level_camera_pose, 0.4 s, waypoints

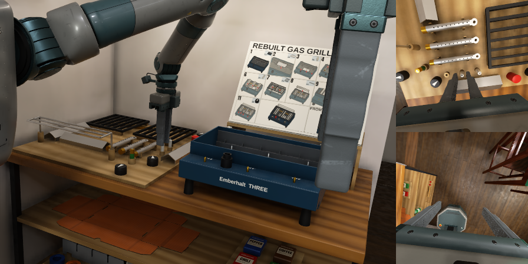R 133 107 351, 0 100 0, -30 0 -96, 128. L -87 404 1279, -1 100 1, 41 0 91, 26. Base. Camera 468, 2 27 96, 100 -8 0
R533527338500600500470500404128 L478601570499600501541500591026 B500500500

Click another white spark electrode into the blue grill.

L478605569500600501541499591026
